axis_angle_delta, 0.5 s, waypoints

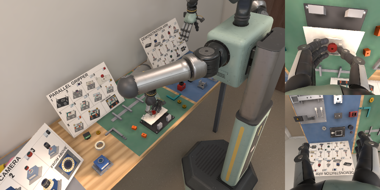R 446 -188 343, 0 0 -100, 0 100 0, 126, tips 0 -75 145, 23 74 147, 0 74 147, -23 74 147. L 355 303 65, 0 -3 -100, -1 100 -3, 26, tips 0 22 145, 23 -19 145, 0 -22 147, -23 -17 145. Base. Camera -354 990 1098, 56 -49 -67, -71 -69 -9

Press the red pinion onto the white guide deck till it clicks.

right position: 0.0 0.0 0.0; rotation: -0.88 -0.48 -0.06 0.1; index: 0.0 0.0 0.0; middle: 0.0 0.0 0.0; ring: 0.0 0.0 0.0
left position: 0.0 0.1 -0.2; rotation: 0.99 0.01 0.11 0.2; gripper: 3.4; thumb: 0.0 0.4 0.0; index: 0.0 -0.7 0.1; middle: 0.0 -0.4 0.0; ring: 0.0 -0.7 0.1
base: 0.0 0.0 0.0
